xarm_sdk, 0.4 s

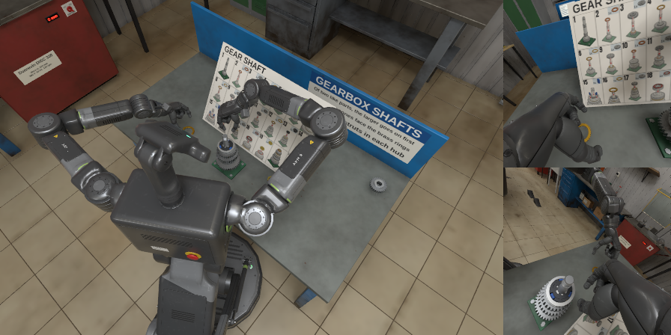R 431 -43 991, -14 1 -99, 3 100 0, 11, tips 15 29 124, 16 65 125, 7 44 74, -10 40 66, -21 39 60. L 485 168 917, -8 -39 -92, -99 17 1, 47, tips 15 -4 123, 15 -89 125, 7 -44 74, -10 -40 66, -22 -39 60. Base. Camera -265 -270 1924, 50 10 -86, 18 -98 -1
right.set_servo_cartesian([430.5, -42.8, 991.2, 180.0, -8.0, 178.0])
right.set_gripper_position(94)
right.move_thumb(15.0, 28.5, 124.4)
right.move_index(15.5, 64.8, 125.0)
right.move_middle(6.6, 43.5, 74.4)
right.move_ring(-9.9, 39.9, 65.9)
right.move_little(-21.2, 38.7, 59.7)
left.set_servo_cartesian([485.4, 167.6, 917.2, 179.4, -23.5, -99.5])
left.set_gripper_position(419)
left.move_thumb(15.4, -4.1, 123.4)
left.move_index(15.1, -89.2, 124.8)
left.move_middle(6.7, -43.6, 73.9)
left.move_ring(-10.1, -39.8, 66.0)
left.move_little(-21.5, -38.9, 59.5)
base.move(0.0, 0.0, 0.0)

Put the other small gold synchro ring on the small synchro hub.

right.set_servo_cartesian([415.9, -94.6, 999.7, 180.1, -9.5, 164.8])
right.set_gripper_position(435)
right.move_thumb(15.0, 1.0, 124.4)
right.move_index(15.2, 92.3, 125.5)
right.move_middle(5.8, 43.7, 73.6)
right.move_ring(-10.0, 39.9, 65.4)
right.move_little(-20.8, 38.6, 59.8)
left.set_servo_cartesian([523.8, 204.6, 859.5, 180.2, -28.7, -114.6])
left.set_gripper_position(357)
left.move_thumb(17.4, -8.7, 115.6)
left.move_index(15.1, -84.1, 115.8)
left.move_middle(6.6, -43.5, 74.0)
left.move_ring(-10.2, -39.8, 66.1)
left.move_little(-21.1, -39.0, 59.3)
